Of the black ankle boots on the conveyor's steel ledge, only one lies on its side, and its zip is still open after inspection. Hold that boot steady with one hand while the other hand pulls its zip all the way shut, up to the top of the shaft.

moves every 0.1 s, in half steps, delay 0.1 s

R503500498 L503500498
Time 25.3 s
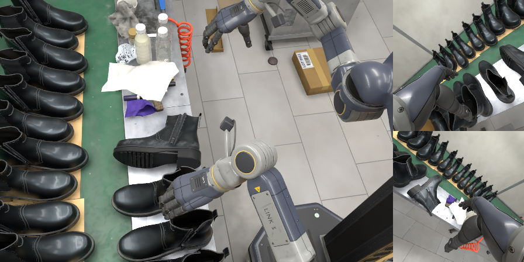C560 R525711440500600500401500485096t515488623i521606624m504606625r487607622l472604602e603713466 L499718330500600500599500516096t515512623i521394624m504394625r487393622l472396602e555694264

Rm500498500 L503500498
Ri498500500m500481499r500489501l500498501
Ri496500500m500456485r500458494l502476507
Ri495500500m502445462r502437467l506446496
Rm502459456r503450448l507439468
Ri498500500m502483469r502477457l505462455
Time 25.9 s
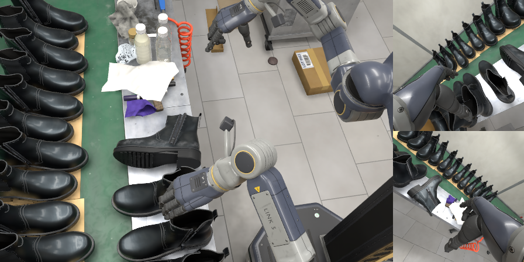C560 R525711440500600500401500485076t515488623i517605624m505552599r488550602l476562605e603713466 L499718330500600500599500516096t515512623i521394624m504394625r487393622l472396602e555694264

Rl501489465
Rm500499494l500500486
Rt500501500i500499500m500500496r500501495l500501494 Lt500499500i500501500m500501500r500501500
R494506492498502501500t500509501i500491501 L507502513500500503500r500505500l500503502
R480516482492506503500t500513501i500489501 L510506535499502506500t500484504i500509503m500507501
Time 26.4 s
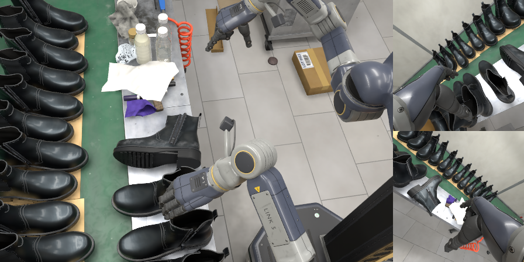C560 R525711440500600500401500485070t515489623i516604624m506544575r490540568l478539561e603713466 L499718330500600500599500516096t515511623i521395624m504394625r487394622l472396602e555694264

R462530471486510505500t500515501i500485501 L514512564498504511500t500497501i500503501m500504500
R446540463483514507500t500513500i500486500 L517516589496504515500
R438548456480514507500t500503500i500497500 L521520601496504518500e484498591
R439550450479516508500t500515500i500486500m500500498r500500498l501500498 L522526602494504519500e489498594
R443550448479516508500t500505500i500497500m500500499r501500500l501500500 L521530601496506518500e493510599
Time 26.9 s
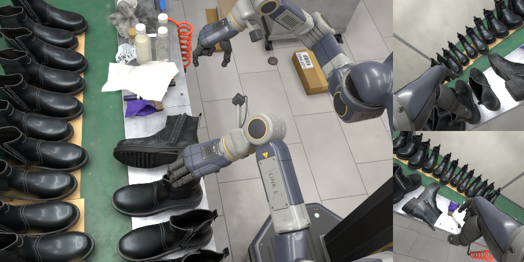C560 R511722431495599485400494496044t515506624i515587625m506544575r490540566l478539560e596721464 L502722352487599496598513512092t515507624i521402627m504398625r488398622l472399604e552694278

R446550445480516510500t501514499i501486499m500500499r500500499l500500499 L521538598496506518500e498516600
R450554445480516510500t500498500i500503500m500500501r500500501l500500501 L520550592496504518500e504522591
R453558442479516508500i499504500 L519560585497504520500
R462562441479516508500e483558470 L515576568497506520500
R470564438479516508500e494562467 L510592547496506518500
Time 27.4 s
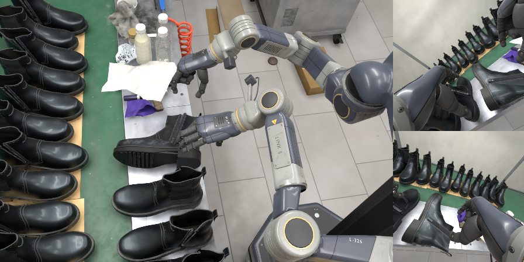C560 R495737415484593467402488513034t515513625i515581625m506544574r490540566l479539560e589735459 L506736378470595493595531507093t515508624i521402627m504398625r488398622l472399604e552698301

R481560440481516508500e499564464 L505594524497504517500
R490556445483514507500e503562463 L502588506496504515500
R496546456486512505500 L498570497497504512500
R499534468491508504500 L498550494499504508500
R502520482495504504500 L498530494
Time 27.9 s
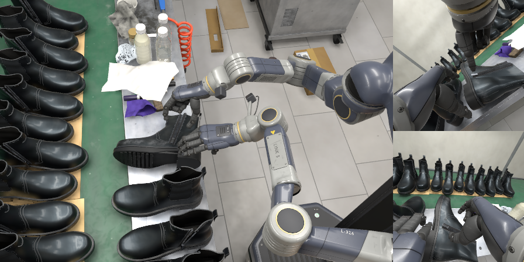C560 R490751401474586456405486528036t515512625i515582625m506544574r490540566l479539560e589751450 L505758383457590491590543502093t515508624i521402627m504398625r488398622l472399604e553710309

hold
R503500498 L503502498501500502500
hold
hold
hold
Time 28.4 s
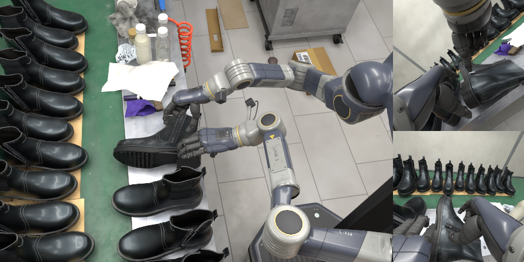C560 R490753400473585455405485529036t515512625i515582625m506544574r490540566l479539560e590754448 L505761382456589491589545501093t515508624i521402627m504398625r488398622l472399604e553713308

hold
R505498496 L505498494
hold
R505500496
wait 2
R500504493t500505500i500496500 L498514494
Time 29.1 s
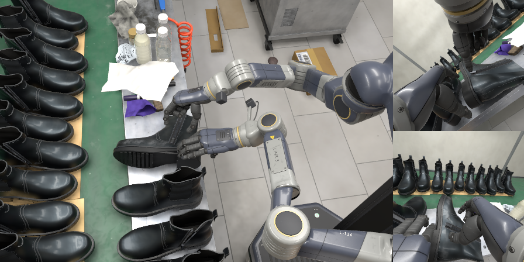C560 R491753400473585455405485529036t515512625i515582625m506544574r490540566l479539560e590754448 L505760382456589491589545501093t515508624i521402627m504398625r488398622l472399604e553712308

R497510490498500501500t500513500i500488500 L493526490
R495516486i500488500 L489534491e504518509
R495518486t500511500i500488500 L487536492498500501500t500496500i500498499m500504500r500504500l500503502e505516511
R498516487t500510500i501489500 L488534494t500488500i500505499m500512500r500512500l501509504e506516515
R499512488t500509498i501489498m500500499r500500499l500500499 L488530494t500488500m500512500r500512500l501509504
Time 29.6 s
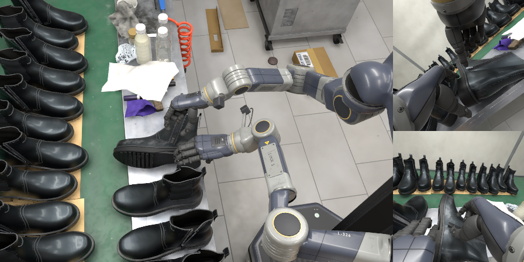C560 R489757397473585454405485529016t515526625i515569626m506544574r490540566l479539560e590756446 L502768380455589490589545501088t515505625i521403627m504401625r488401622l472401605e553715307

R499508491t500501500i500497500m500499500r500500499l501500500 L494522495t500489500i500496499m500511500r500511500l500508503
R499506491t500506498i500494498 L496516495t500499500i500497500m500498500r500499500l499500500
R501504494t502519493i503481493m500500498r500500498l500501498 Lt501483501i500509502m500501500l500498499
Rt500502500i500498500m500501500r500500501l499500500 L500504497t502466497i499523502m500505499
Rt501510497i502491497m500500498r500500499l500500499 Lt503457493i499525502m500510499
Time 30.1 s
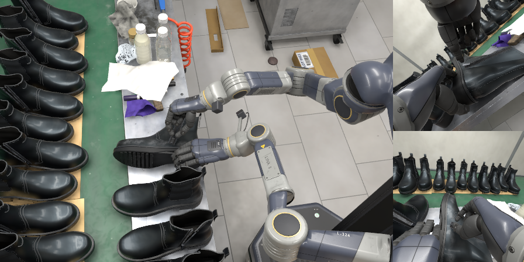C560 R488758396473584454405485529000t516540621i517552622m506543573r490540565l479540558e589757445 L500772380455589491589545501074t515495625i521403626m504410625r488408622l472407608e554718308

Rt499491503i498510503m500500502r500500501l500500501 Li499524502
Rt499493502m500500501 Lt504455489i500530499m500507499r500505500l500504502
Li500532499
hold
Lt505463492i498526500
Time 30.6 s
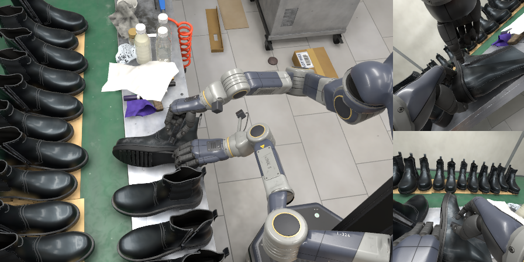C560 R488759396473585454405485529005t515533624i515561625m506544574r490540566l478539559e589757445 L500773380456589490590544501063t513490625i522403625m504422624r488412622l472410609e554718308

Lt505471495i498521501m500499500l500501500
Lt505480498i498516502m500496501
Lt505490499i498511501m500494501
Lt505494500i498509501m500494501
R501504494 Lt504498500i498506501m500495500
R497512490498502501500 Lt504493500i498509501
